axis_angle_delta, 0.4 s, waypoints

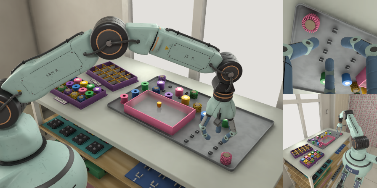R -492 -469 87, 1 -1 -100, 99 -14 1, 44, tips 0 -30 146, 26 15 147, -26 15 147. Base. Camera -846 297 737, 57 -64 -52, -75 -66 -2

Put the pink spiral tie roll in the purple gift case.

position: -4.8 1.2 -1.9; rotation: -0.02 -0.02 -1.00 0.5; gripper: 4.4; thumb: 0.0 0.0 0.0; index: 0.0 0.0 0.0; middle: 0.0 0.0 0.0
base: 0.0 0.0 0.0
